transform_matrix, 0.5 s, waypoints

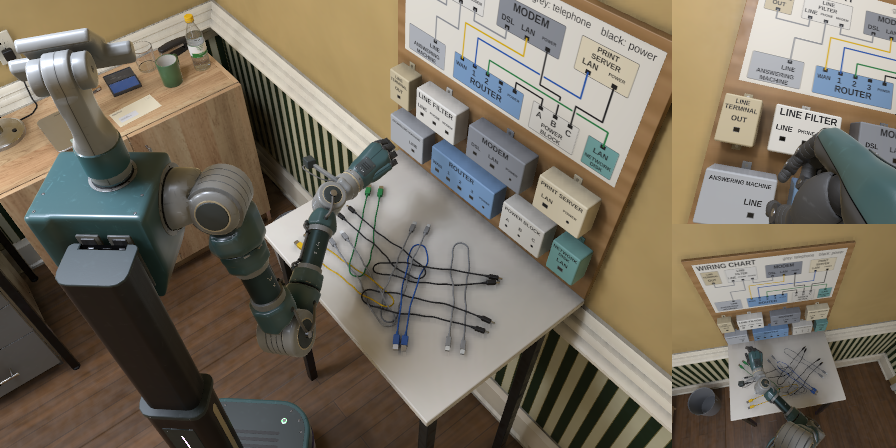R 489 -430 203, 78 -32 -54, 25 -63 74, 11, tips 15 28 125, 15 65 125, 6 44 74, -10 40 66, -22 39 59. Base. Camera -626 -485 1248, 64 11 -76, 8 -99 -8
matrix: 0.572 0.248 0.782 0.489 0.708 -0.631 -0.317 -0.430 0.415 0.735 -0.536 0.203; gripper: 0.011; thumb: 0.015 0.028 0.125; index: 0.015 0.065 0.125; middle: 0.006 0.044 0.074; ring: -0.010 0.040 0.066; little: -0.022 0.039 0.059
base: 0.000 0.000 0.000

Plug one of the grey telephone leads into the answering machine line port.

matrix: 0.698 -0.067 0.713 0.438 0.203 -0.936 -0.286 -0.481 0.687 0.344 -0.640 0.144; little: -0.021 0.039 0.059
